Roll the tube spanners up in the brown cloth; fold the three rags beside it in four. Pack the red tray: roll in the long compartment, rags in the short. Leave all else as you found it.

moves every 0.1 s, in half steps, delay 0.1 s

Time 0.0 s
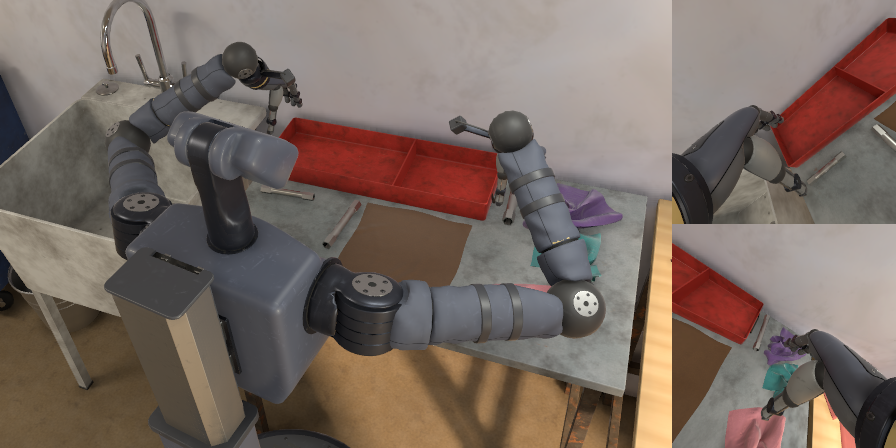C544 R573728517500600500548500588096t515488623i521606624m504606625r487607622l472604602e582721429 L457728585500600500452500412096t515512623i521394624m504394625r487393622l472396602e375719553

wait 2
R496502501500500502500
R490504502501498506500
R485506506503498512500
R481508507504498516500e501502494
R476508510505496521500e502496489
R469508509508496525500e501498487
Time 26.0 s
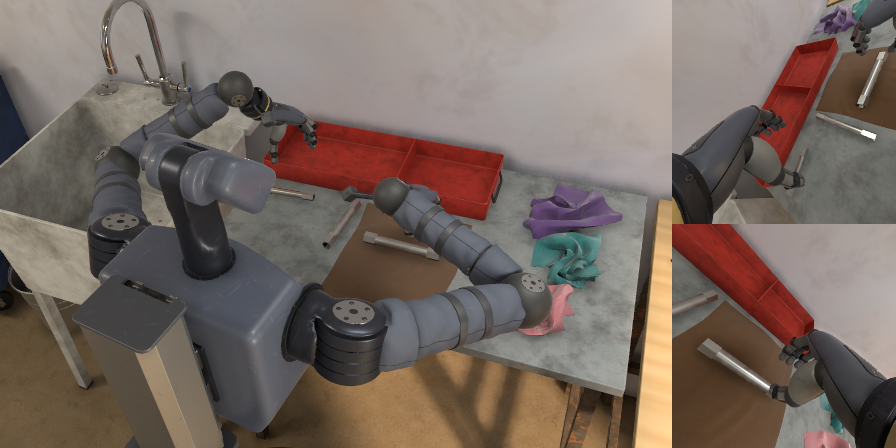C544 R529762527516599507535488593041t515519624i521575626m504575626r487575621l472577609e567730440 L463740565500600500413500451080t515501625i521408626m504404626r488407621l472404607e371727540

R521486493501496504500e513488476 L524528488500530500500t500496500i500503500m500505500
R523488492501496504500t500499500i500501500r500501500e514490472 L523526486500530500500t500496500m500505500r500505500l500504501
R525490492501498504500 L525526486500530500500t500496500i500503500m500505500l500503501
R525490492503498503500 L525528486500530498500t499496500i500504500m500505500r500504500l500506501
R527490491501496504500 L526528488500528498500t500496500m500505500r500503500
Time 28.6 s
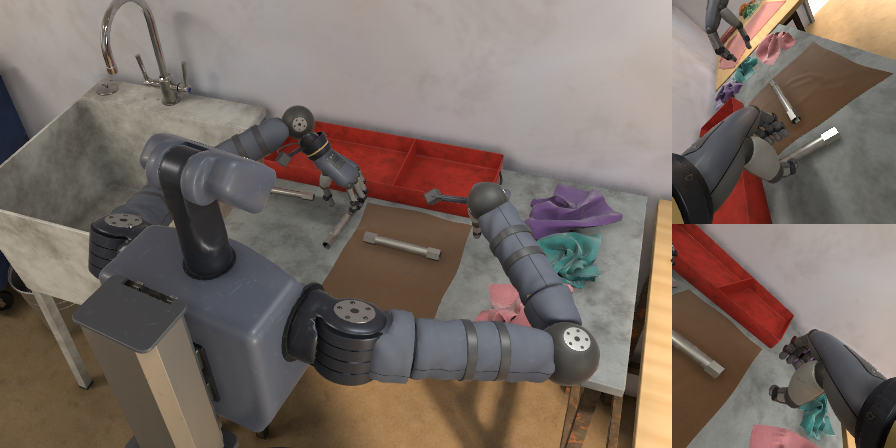C544 R560754517504599517524483596045t515517624i521577626m504577625r487577621l472579610e575723409 L487770552500600500412500547038t515479624i521426625m504427625r488426622l473424609e396740539

L500524500500502500500t500499500i500501500e496504499
Re501494498 L500530500t500494500i500503500m500501500
L500530500t500499500i500501500m499500500l500501500
L500532498t500495500i500503500m500502500
L500530500t500503500i500499500m500500501
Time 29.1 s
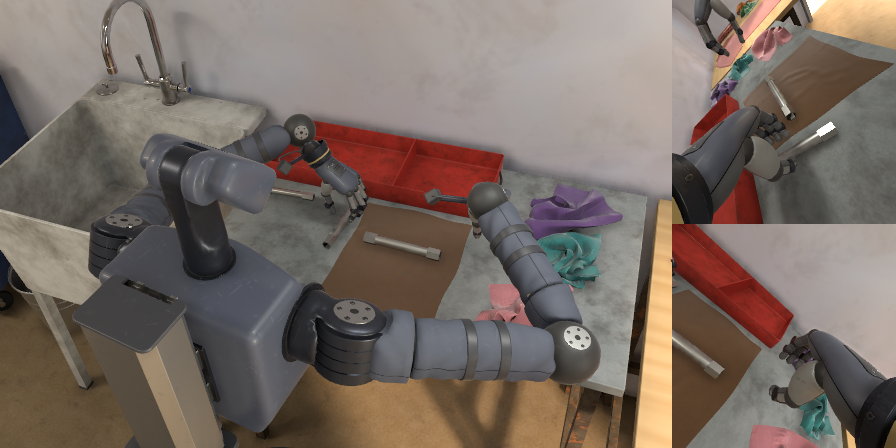C544 R560754517504599517524483596045t515517624i521577626m504577625r487577621l472579610e575722409 L487777552500600500412500547033t515476624i521428625m504427625r488426622l473425609e396743538

L500528500
L500520500
hold
hold
hold
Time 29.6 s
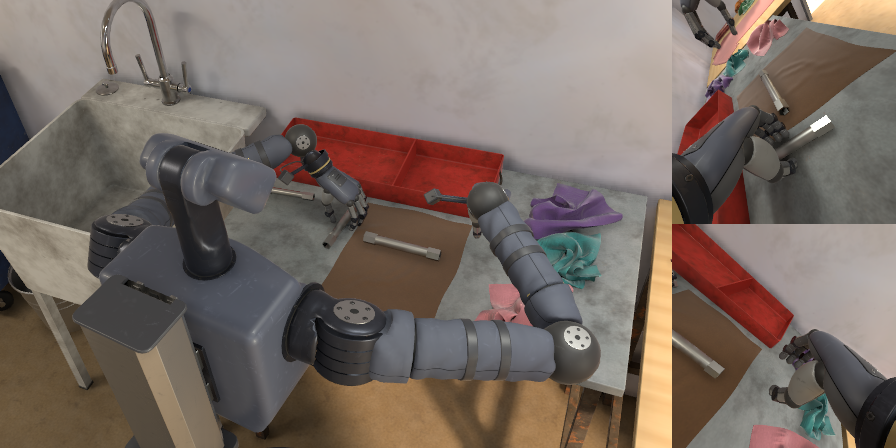C544 R560754517504599517524483596045t515517624i521577626m504577625r487577621l472579610e575722409 L487783552500600500412500547036t515479624i521427625m504427626r488426622l473425609e396745538

Lm500501499r500505500l500504500
Lt500493499i500504499m500503499
Lt500498501i500503501m500504500r500503500l500502500
Lt500495500i500502500m500502500r500501500l500501500
Lt501486497i500508499m500505499
Lt500498500i500503500m500501500
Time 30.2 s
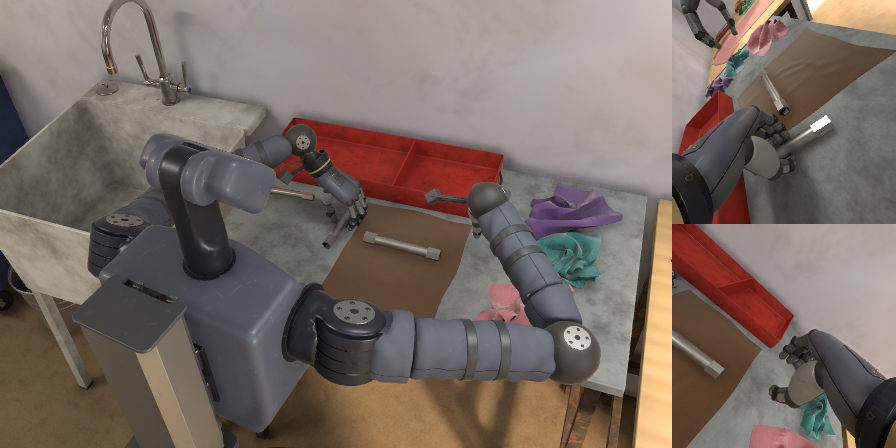C544 R560754517504599516524483596045t515517624i521577626m504577625r487577621l472579610e575722409 L487783552500600500412500547025t515472624i521432625m504431625r488431622l473429609e396745538

Lt501494498i500505499m500503499r500506500l500506500
Lt501486496i500509498m500504499
Lt502477492i500513496m500506498
Lr500504499
Lt502478492i500514496m500507498l500503500
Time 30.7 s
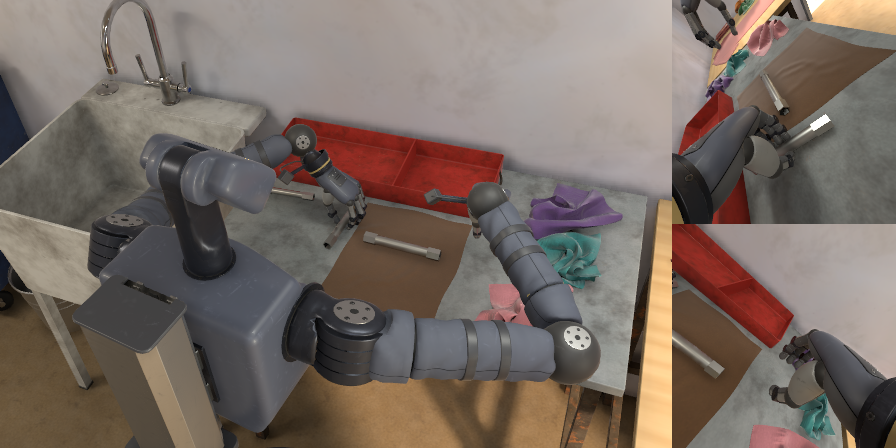C544 R560754517504599517524483596045t515517624i521577626m504577625r487577621l472579610e575722409 L487782552500600500412500547019t516468623i521434625m504434624r488435622l472434609e396745538

Li499515496m500508498r500505498
Lt502478492r500504499
Lt502477491i499516495m500509497l500502500
hold
hold
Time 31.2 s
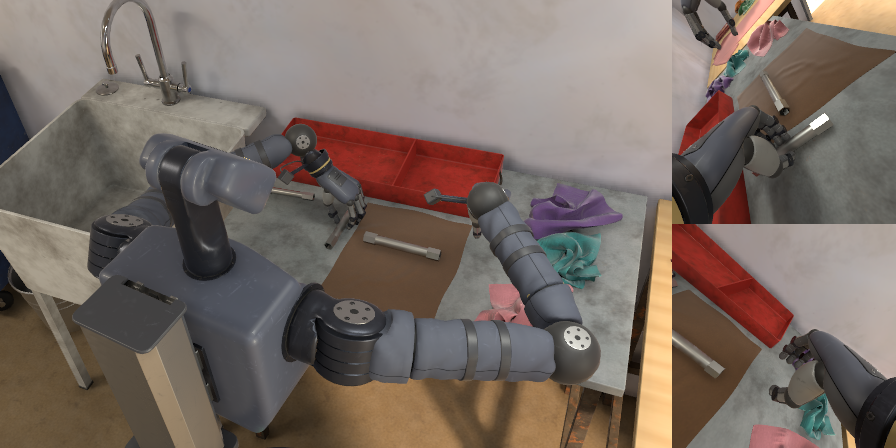C544 R560754517504599517524483596045t515517624i521577626m504577625r487577621l472579610e575722409 L487782552500600500412500547018t516468623i520435625m504435625r487437621l472438609e396745538

hold
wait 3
Lt500476491i500517495
hold
hold
L500482500500498498500
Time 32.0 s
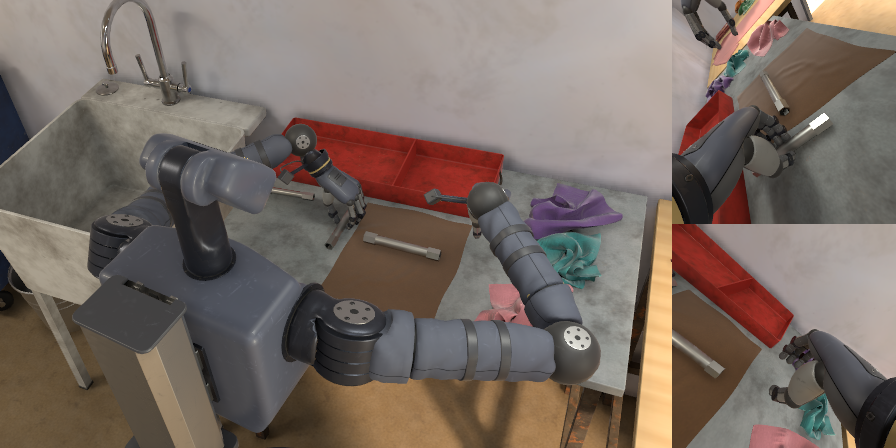C544 R560754517504599517524483596045t515517624i521577626m504577625r487577621l472579610e575722409 L487782552500600500412500547018t516467623i521435625m503435625r487437621l472438609e396744538

L501460498500494498500
L505448497502494500500t501482493m501507498r500502500l500502500
L507450496502492500500t502496499i500505499m500502501r500501500l500503500
L509460496500490500500t502496499m500501501r500501500l500503500
L507476496498492500500t500510506i500499502m500499503r500503501l500505500
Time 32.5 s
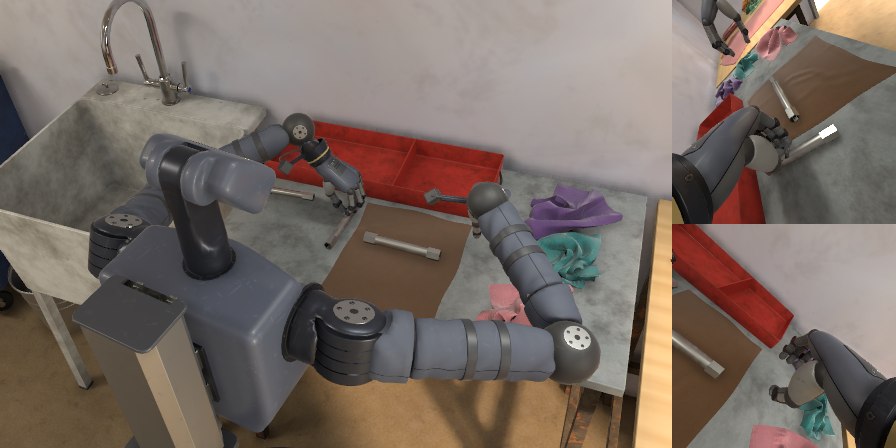C544 R560754517504599517524483596045t515517624i521577626m504577625r487577621l472579610e575722409 L488771552501600501409500542000t515453619i521444624m504443623r488440621l472440609e395740539

Lt500508505i500500502m500501502l500506500
Lt500505504i500501501m500502502r500504500
Lt500502501i500501500m500500501r500501500l501500500
L500504500t500503500i500499500m500499500r500499500l500495500
L500508500t500503500i500499500m500499500r500499500l500495500
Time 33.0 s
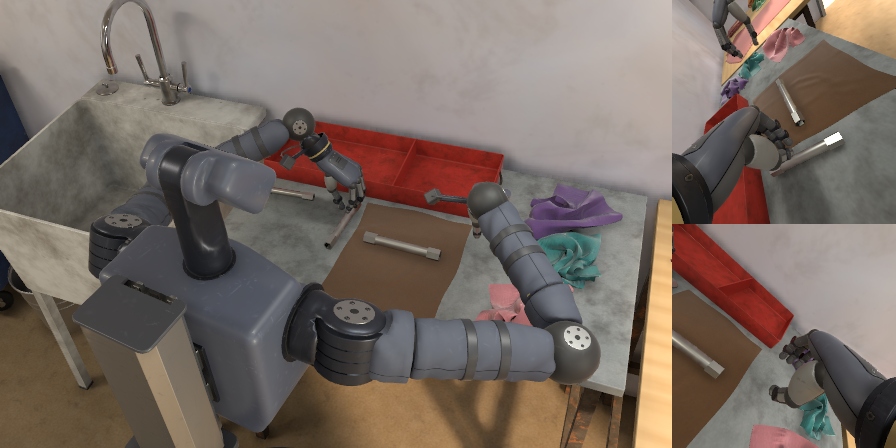C544 R560754517504599516524483596045t515517624i521577626m504577625r487577621l472579610e575722409 L489769551500600500408500540001t515460624i521445625m504444626r488444622l472446609e396740540

L498512499500502500500t500506500i500495500m500496500r500496500l500493500
L498516499t500502500i500498500m500499500r500499500l500497500
L498516500500502500500t500507500i500493500m500493500r500493500l500493500
L498516500t500501500i500499500m500499500r500498500l500498500
L498516500500502500500t500509500i500492500m500491500r500491500l500492500
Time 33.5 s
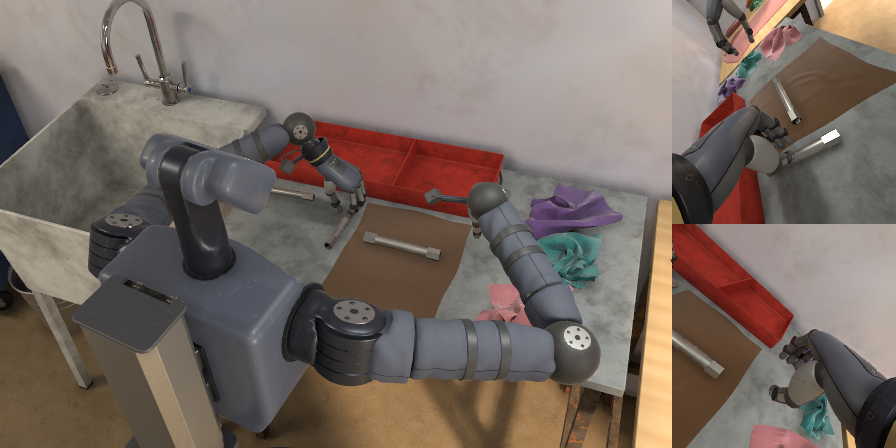C544 R560754517504599517524483596045t515517624i521577626m504577625r487577621l472579610e575722409 L489773551500600500409500541010t515466624i521440625m504441626r488440622l472438609e396742539

L498516500500504500500t500501500i500499500m500499500r500499500l500499500
L500514498t500509500i500491500m500491500r500492500l500492500
L500514498i500494500m500494500
hold
L498502500
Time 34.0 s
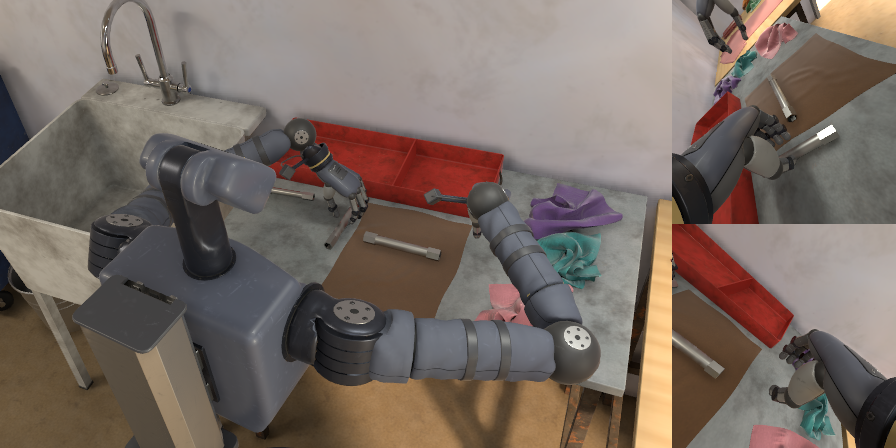C544 R560754517504599516524483596045t515517624i521577626m504577625r487577621l472579610e575722409 L489777551500600500410500543029t515475624i521431625m504431626r488431622l472429610e395743538

hold
L500500500
hold
L500506500
L500512500
L500518500
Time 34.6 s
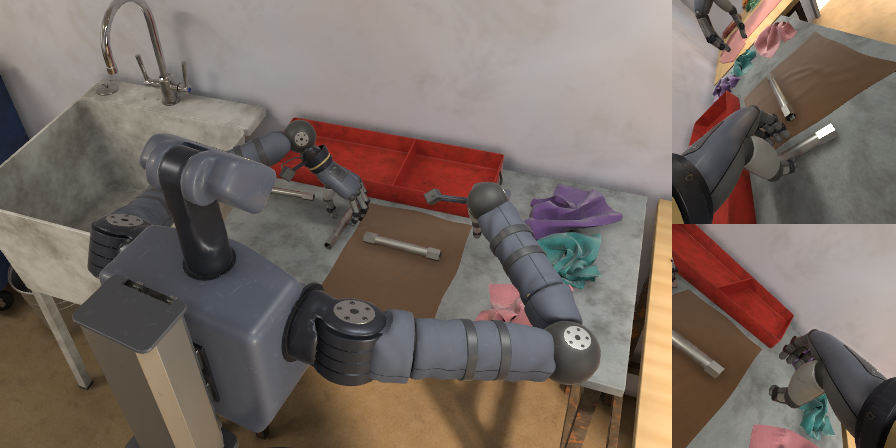C544 R560754517504599517524483596045t515517624i521577626m504577625r487577621l472579610e575722409 L489779551500600500410500543033t514477624i521429625m504429626r488429622l472427609e395744538

L500520500
L500520500
L500518500
L500510500
hold
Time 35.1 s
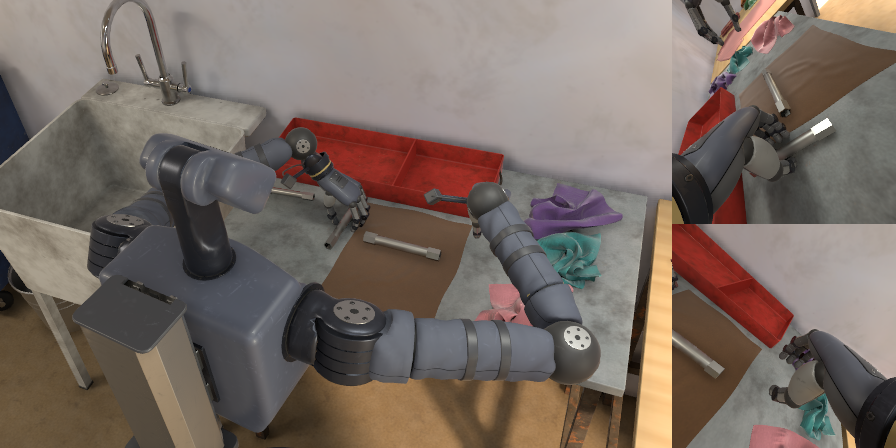C544 R560754517504599517524483596045t515517624i521577626m504577625r487577621l472579610e575722409 L489783551500600500410500543033t514477624i521429625m504429625r488429622l472427609e395746537

hold
Lt501495500i500505500m500505500r500505500l500504500
L500504500t501493499i500504499m500502499
Lt502484496i500508498m500504498
Lt502476493i500510497m500505498r500504500l500504500
hold
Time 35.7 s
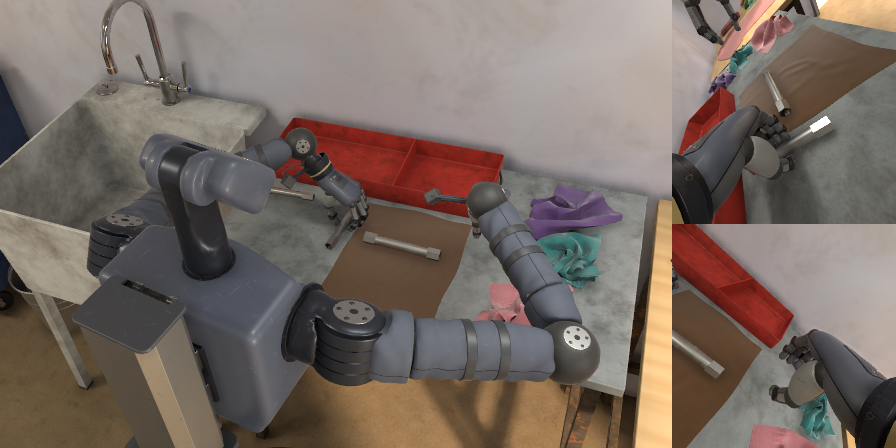C544 R560754517504599517524483596045t515517624i521577626m504577625r487577621l472579610e575722409 L489783551500600500410500543020t516469623i521435624m504433624r488433622l472432610e395746537

Lt501484495i499509498m500504499r500504499l500503500
Li499510497m500504499r500505498
Lt501484495l500502500
L500502500t501483495i500510497m500504499
hold
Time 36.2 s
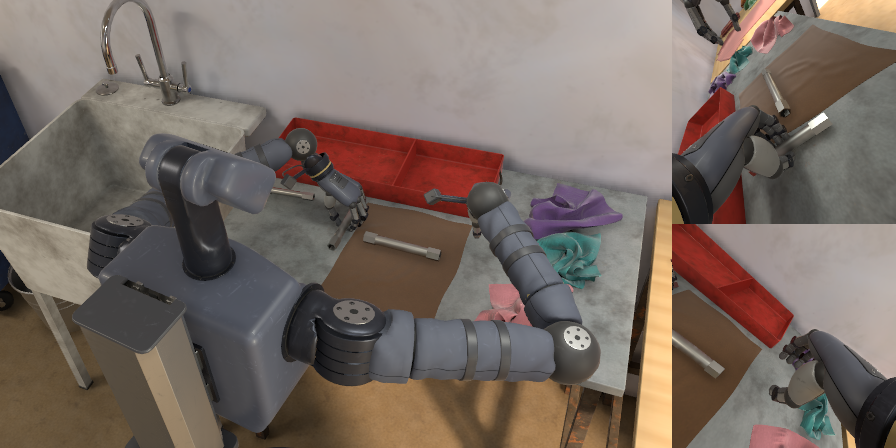C544 R560754517504599517524483596045t515517624i521577626m504577625r487577621l472579610e575722409 L489783551500600500410500543018t516468623i520435624m504435624r487436621l472436610e395746537

Li500511497m501504499r501502500
hold
L500504498
Lm500505499r500504499l501501500
hold
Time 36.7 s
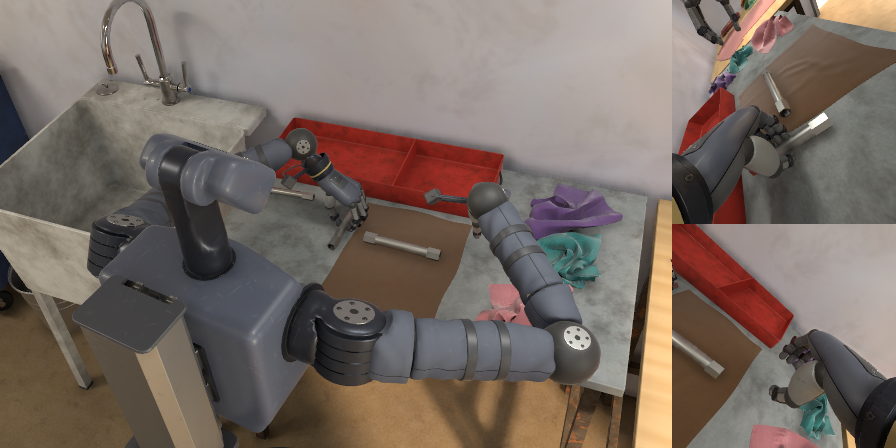C544 R560754517504599517524483596045t515517624i521577626m504577625r487577621l472579610e575722409 L489783551500600500410500543018t516468623i521436624m504435624r488435622l472436610e395746537

hold
hold
Lt500482494
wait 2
L500492500
L500482500500498502500
L502468500
L501462498500498500500
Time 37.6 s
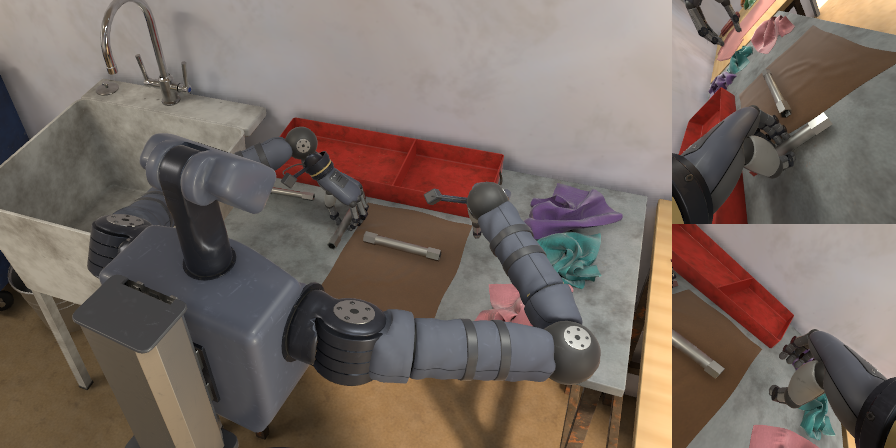C544 R560754517504599516524483596045t515517624i521577626m504577625r487577621l472579610e575722409 L489782551500600500409500542018t516468623i521435624m504435625r487436622l473437610e396745537

L501462498500496500500
L502462500
L502466500500498500500
L501474498500498500500
L500484498
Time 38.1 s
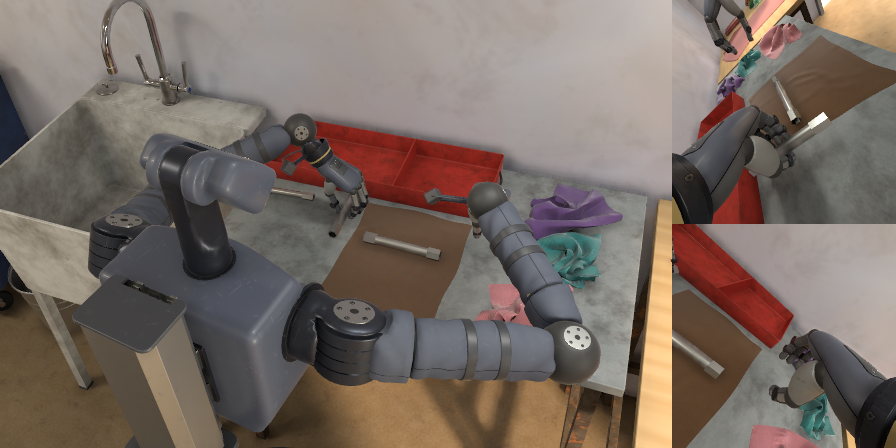C544 R560754517504599516524483596045t515517624i521577626m504577625r487577621l472579610e575722409 L489772551499600500408499540018t516468623i521435624m504435625r487436622l473437610e396741539

hold
hold
hold
L510496498500492500500
L518492498500484502500
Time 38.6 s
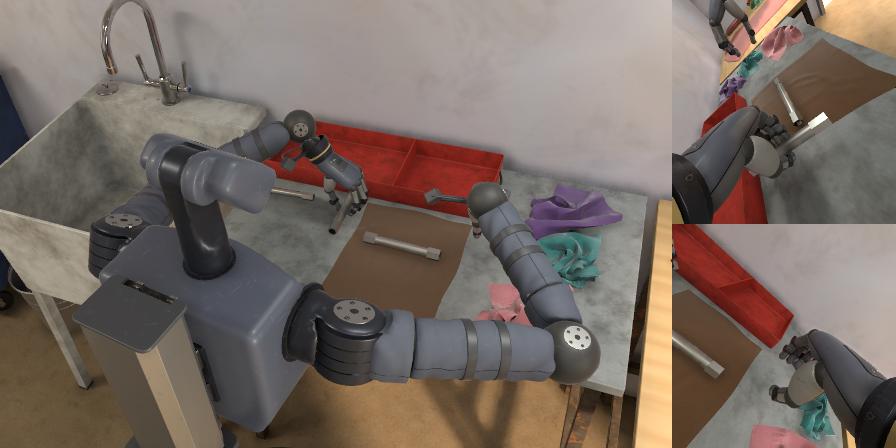C544 R560754517504599516524483596045t515517624i521577626m504577625r487577621l472579610e575722409 L489770551499600500408499539018t516468623i521435624m504435625r487436622l473437610e396741539

L522490497501482504500
L521490495501480504500t499483494i500512497m500506498
L523490494500478502500
L526492496502478501500
L526494496501476504500e517486504
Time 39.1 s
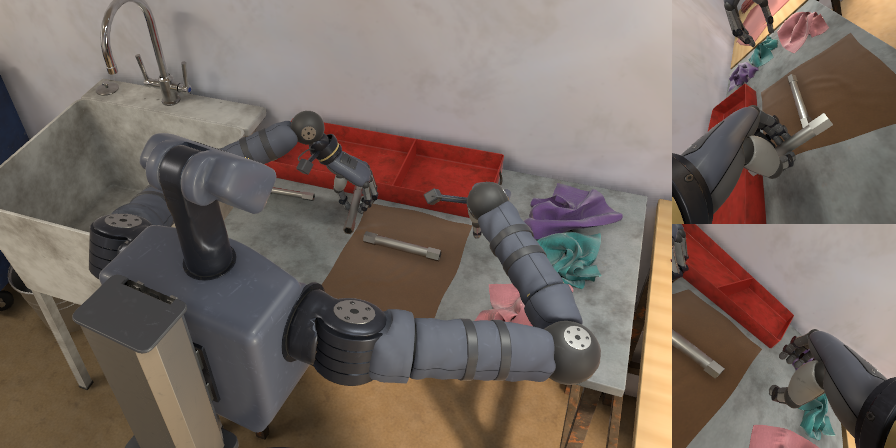C544 R560754517504599516524483596045t515517624i521577626m504577625r487577621l472579610e575722409 L496768550497600500402497520017t515468623i521436625m504436625r487436622l473437610e400740539

L525492494501474504500
L527492493501474504500
L527494493501474504500
L528496495501472506500
L527494493499472506500
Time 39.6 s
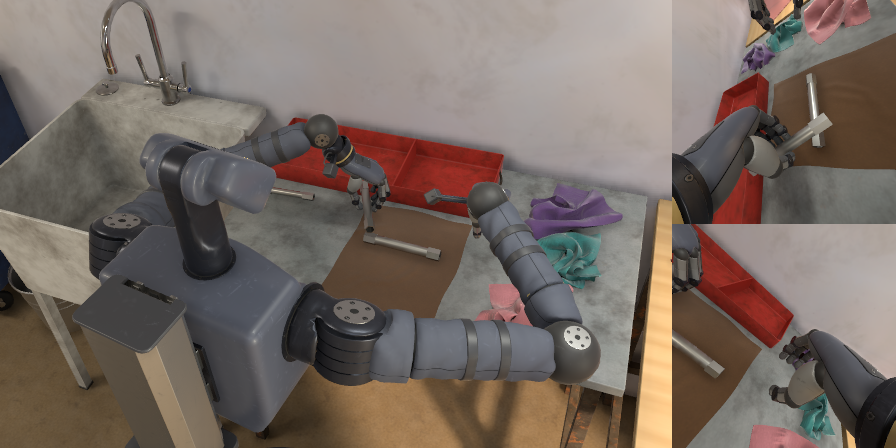C544 R560754517504599516524483596045t515517624i521577626m504577625r487577621l472579610e575722409 L503767548492600499400492495017t515468623i521436625m504436625r487436622l473437610e406737540

L527494493499470504500
L525498494499470504500
L523498494499470504500
L523498494499470504500
L523500492499470504500
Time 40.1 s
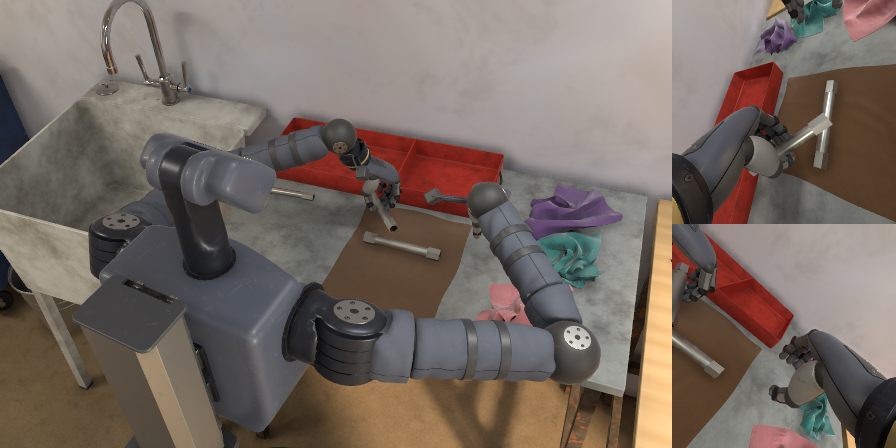C544 R560754517504599516524483596045t515517624i521577626m504577625r487577621l472579610e575722409 L511766546488599495407487465017t515468623i521436625m504436625r487436622l473437610e416735538

L523502492499470504500
L523502492497470505500
L521504493497472505500
L519506495499472504500
L519506495497472505500
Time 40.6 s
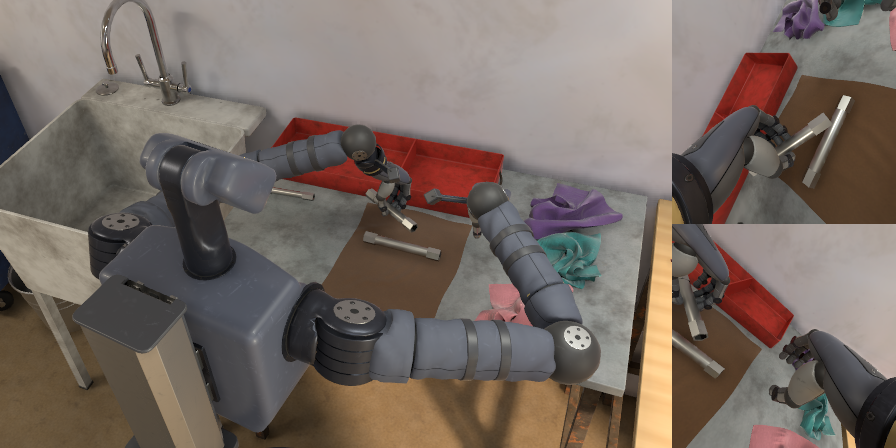C544 R560754517504599516524483596045t515517624i521577626m504577625r487577621l472579610e575722409 L517768544486598489422482440017t515468623i521436625m504436625r487436622l473437610e426734535

L519508493497472505500
L517510494497472503500
L515510494497474503500
L515512494497474503500
L513512495499476502500
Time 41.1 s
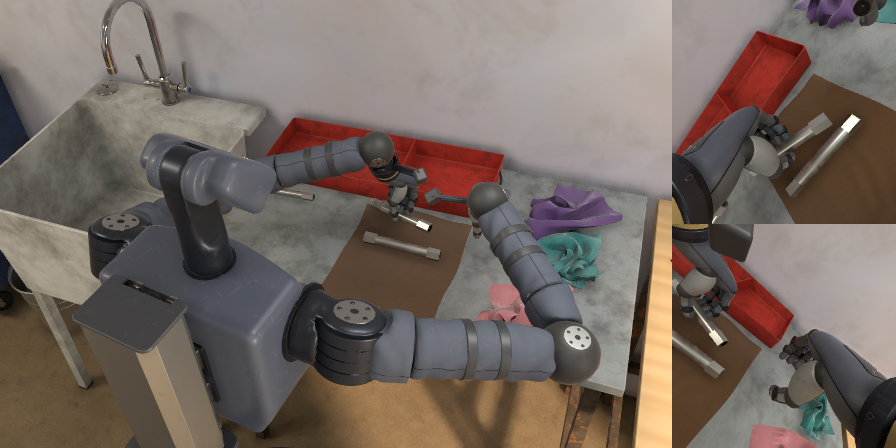C544 R560754517504599516524483596045t515517624i521577626m504577625r487577621l472579610e575722409 L521770543486597482439477424017t515468623i521436625m504436625r487436622l473437610e432734532

L511512495499478502500
L511510495497478503500
L509510496496480501500e518494491
L509510496498482500500e515492494
L507508496498484500500e513492495
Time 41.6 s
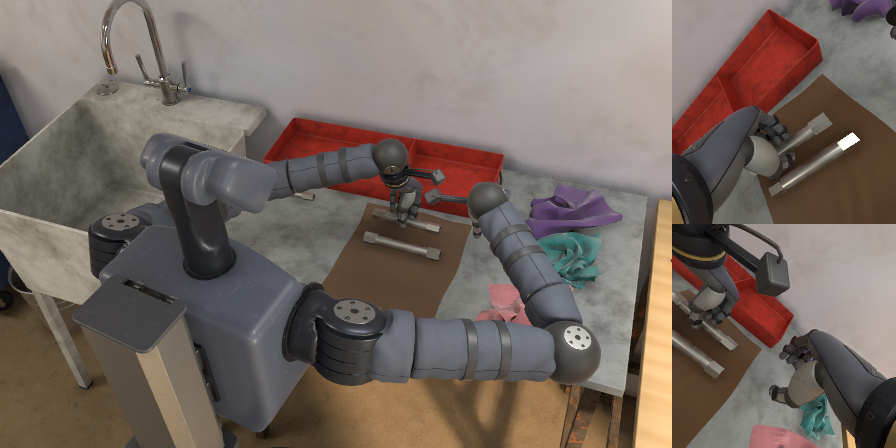C544 R560754517504599516524483596045t515517624i521577626m504577625r487577621l472579610e575722409 L525774541489596476458474413017t515468623i521436625m504436625r487436622l473437610e439734528

L503504497498490500500e505496497
hold
L500500500
hold
L500500498
L500502498500502500500
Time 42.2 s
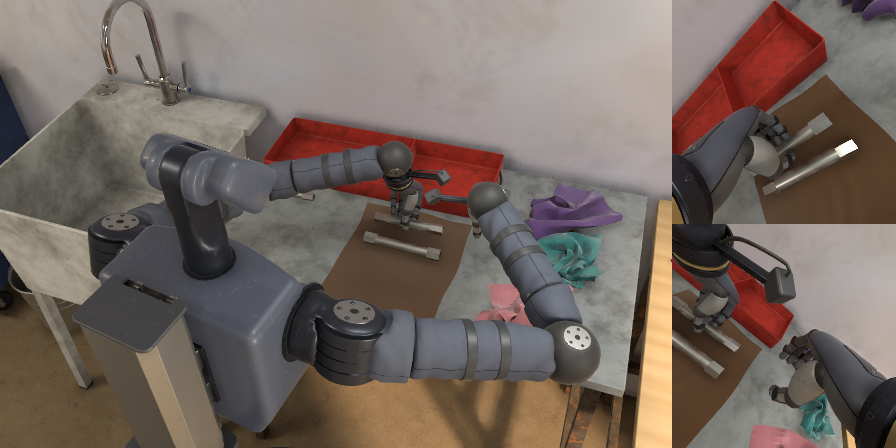C544 R560754517504599516524483596045t515517624i521577626m504577625r487577621l472579610e575722409 L525775540489596475462473412017t515468623i521436625m504436625r487436622l473437610e440733528

L499508496500504500500e497494505
L499510496500506500500e495494505
L500508498500506500500e497498503
L499508496t500484495i499511496m501506497e499498502
L499508496500502500500e499496502
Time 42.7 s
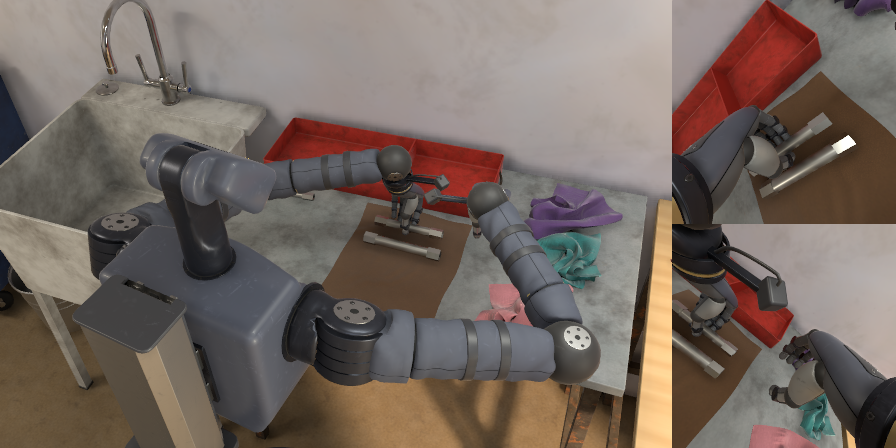C544 R560754517504599516524483596045t515517624i521577626m504577625r487577621l472579610e575722409 L525778540488596475458473413017t515468623i521436625m504436625r487436622l473437610e440733528

L500508498
L500510498
L500510498t500482494m500506498l500501500
L500510500
L498510500
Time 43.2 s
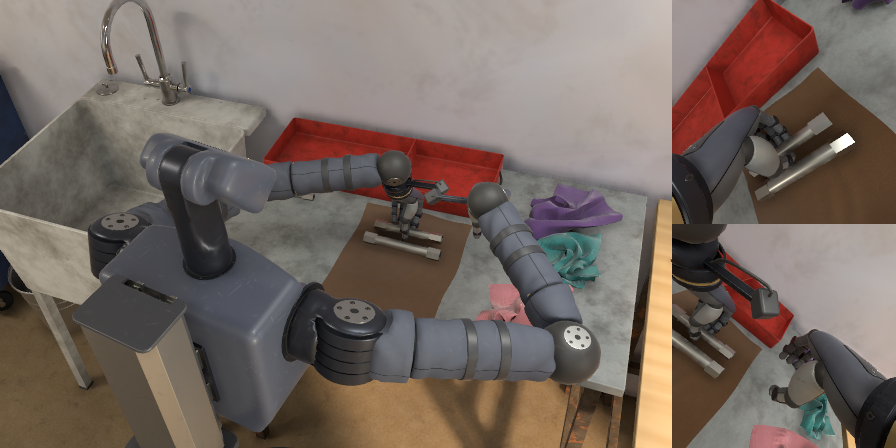C544 R560754517504599516524483596045t515517624i521577626m504577625r487577621l472579610e575722409 L525781539488596475458473414017t515469623i521437624m505437624r487436622l473438610e439733528

L498508499
hold
hold
hold
L500496502
L501498504t500486496i500508498m500504498r501502500
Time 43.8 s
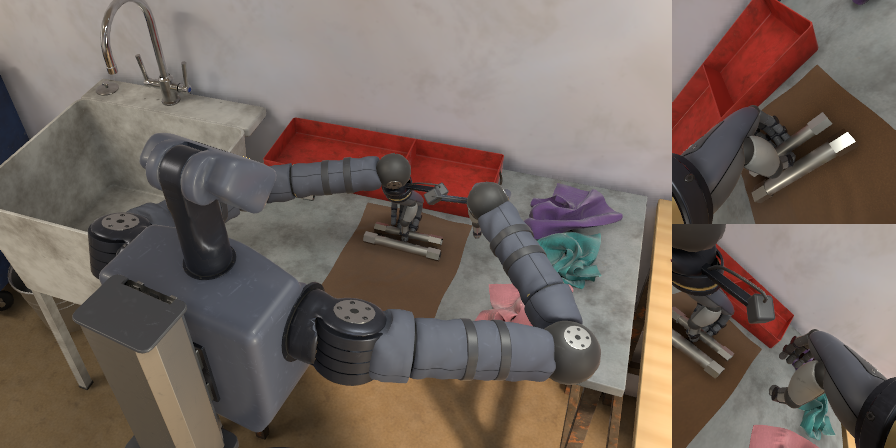C544 R560754517504599516524483596045t515517624i521577626m504577625r487577621l472579610e575722409 L525782539488596475458473414017t515469623i521437624m504437624r487436622l473438610e439734528

L502498501t500495499i500503499m500502499r500501500
L502498501t500501500i500499500m500499500r500499500l500499500e503488503
Lt500502500i500498500m500498500r500498500l500497500
Lt500502500i500498500m500498500r500497500
hold
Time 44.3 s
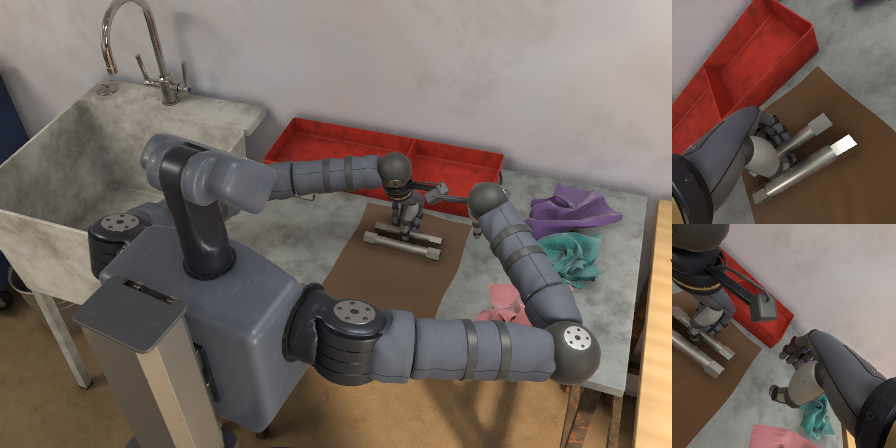C544 R560754517504599516524483596045t515517624i521577626m504577625r487577621l472579610e575722409 L525782540488596475458473414022t515471624i521435625m504434624r488434622l473435610e439732529

hold
Li500501500
L500496500t500501500r500498500l500497500
L500486502i500499500m500499500l500494500
L501476504502500500500t500502500l500494500
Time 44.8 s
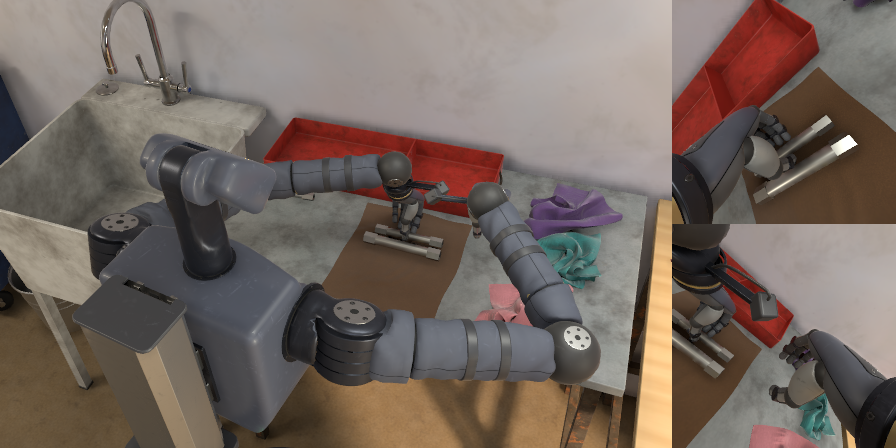C544 R560754517504599516524483596045t515517624i521577626m504577625r487577621l472579610e575722409 L525781540488596475458473414023t515472624i521435625m504434624r487431622l473432610e439732529

L501472504m500498500
L501472504502500500500t500502501i500498501m500498501
L501470504502500500500
L501470504502500500500t500502501i500498501m500499501r500499500
L503474503502500500500t500501500i500499500m500499500
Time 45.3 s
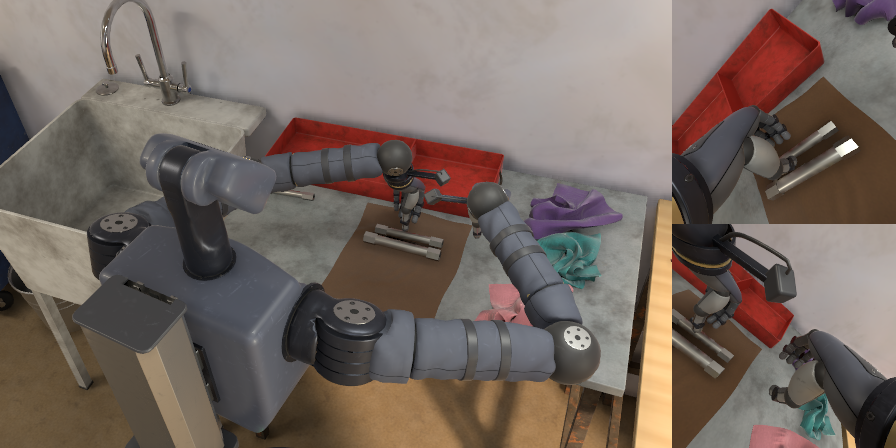C544 R560754517504599516524483596045t515517624i521577626m504577625r487577621l472579610e575722409 L526773541489597477458475413028t515475625i521432626m504431625r487431622l473429610e440728530

L502482501
L500492502
hold
L498500500
hold
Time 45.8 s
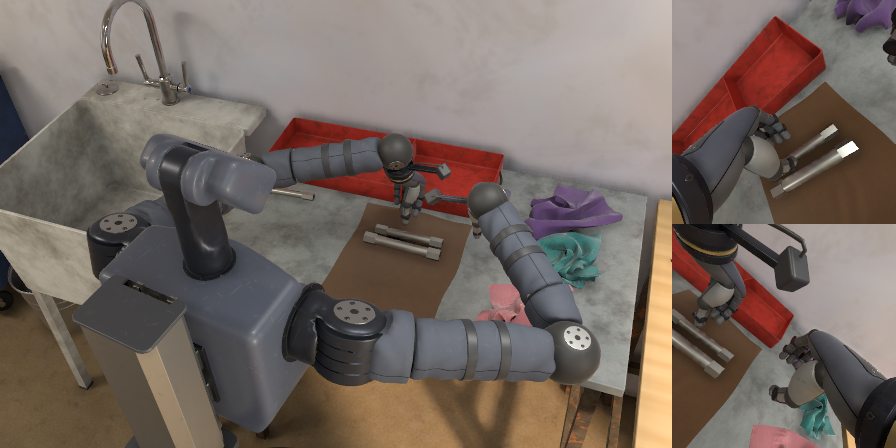C544 R560754517504599516524483596045t515517624i521577626m504577625r487577621l472579610e575722409 L526770542489597478458475413030t515475625i521431625m504431625r487430622l473429610e440727530

L492496502502500500500
L478490510503498497500
L464486515505498497500
L457486519507498496500
L456484521507496496500e453492526
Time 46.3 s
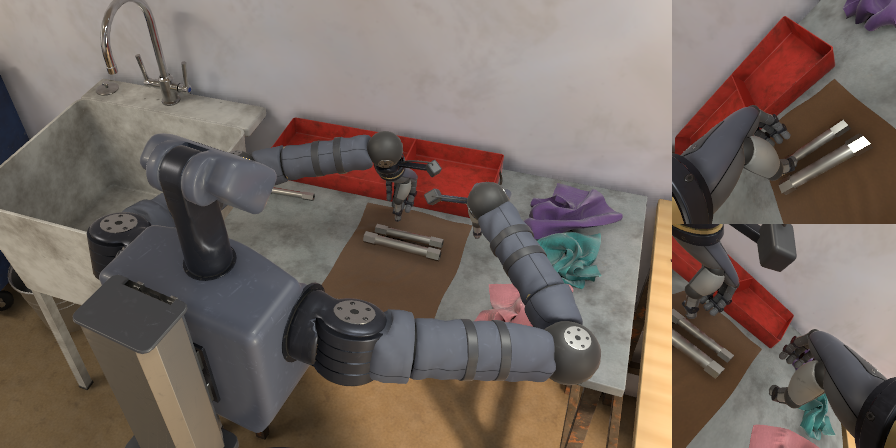C544 R560754517504599517524483596045t515517624i521577626m504577625r487577621l472579610e575722409 L520768545492598482458480411030t515475625i521431625m504431625r487430622l473429610e433727534

L452484522505496497500
L448484523505496497500
L446486525508496498500
L445486526508496498500
L443490526505498497500
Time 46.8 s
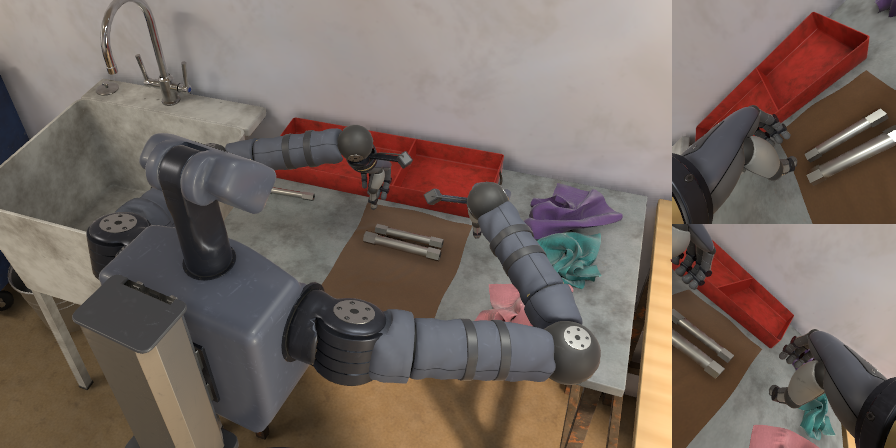C544 R560754517504599517524483596045t515517624i521577626m504577625r487577621l472579610e575722409 L507764551495599488461487409030t515475625i521431625m504431625r487430622l473428610e421726539

L441492529505498497500
L440494531506496499500
L440498531506496499500
L440502531506498499500e438498507
L440502533504498499500e437496505
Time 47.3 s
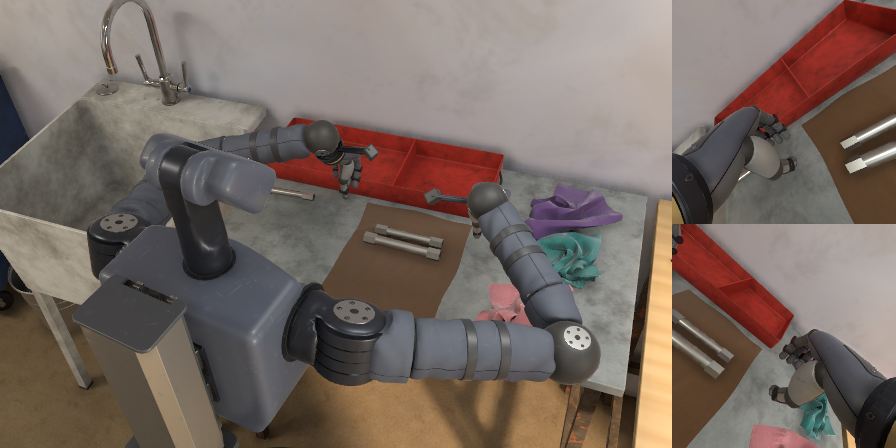C544 R560754517504599517524483596045t515517624i521577626m504577625r487577621l472579610e575722409 L489763561498600494464494407030t515475625i521431625m504431625r487430622l473428610e401727543

L440502533504496499500e441496502
L440506533504496499500
L442508533504498499500
L444508532504498499500
L445510530504498499500
